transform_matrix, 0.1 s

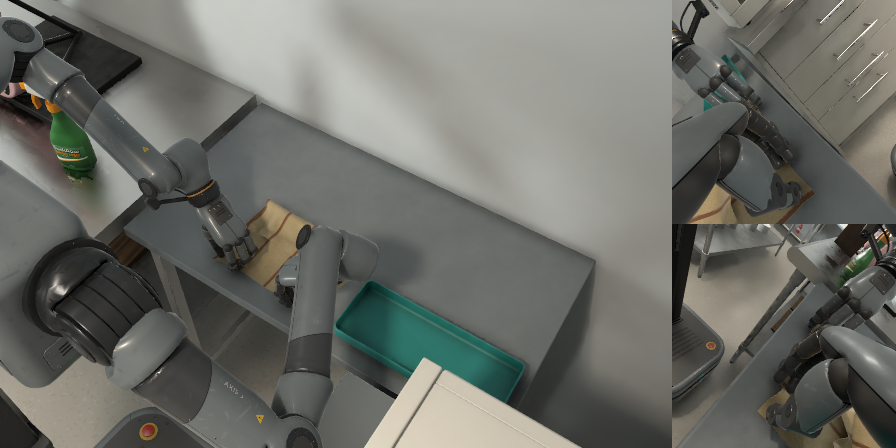R 405 -217 16, 0 -1 -100, -16 99 -1, 22, tips 17 27 124, 25 66 125, 6 65 124, -14 66 121. L 400 -37 17, 0 -1 -100, 11 99 -1, 23, tips 16 -25 123, 25 -63 125, 6 -65 125, -14 -65 121. Base. Camera -106 -698 1131, 50 38 -78, 60 -80 0
right matrix: -0.986 -0.165 0.001 0.405 -0.165 0.986 -0.010 -0.217 0.000 -0.010 -1.000 0.016; gripper: 0.022; thumb: 0.017 0.027 0.124; index: 0.025 0.066 0.125; middle: 0.006 0.065 0.124; ring: -0.014 0.066 0.121
left matrix: -0.994 0.112 0.005 0.400 0.112 0.994 -0.011 -0.037 -0.006 -0.010 -1.000 0.017; gripper: 0.023; thumb: 0.016 -0.025 0.123; index: 0.025 -0.063 0.125; middle: 0.006 -0.065 0.125; ring: -0.014 -0.065 0.121
base: 0.000 0.000 0.000

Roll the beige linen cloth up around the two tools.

right matrix: -0.986 -0.165 0.000 0.404 -0.165 0.986 -0.011 -0.215 0.002 -0.011 -1.000 0.013; gripper: 0.014; thumb: 0.017 0.031 0.124; index: 0.025 0.061 0.125; middle: 0.006 0.060 0.124; ring: -0.014 0.062 0.121
left matrix: -0.994 0.112 0.002 0.399 0.112 0.994 -0.014 -0.040 -0.003 -0.014 -1.000 0.014; gripper: 0.013; thumb: 0.017 -0.030 0.123; index: 0.024 -0.056 0.125; middle: 0.006 -0.059 0.125; ring: -0.014 -0.060 0.121
base: 0.000 0.000 -0.001
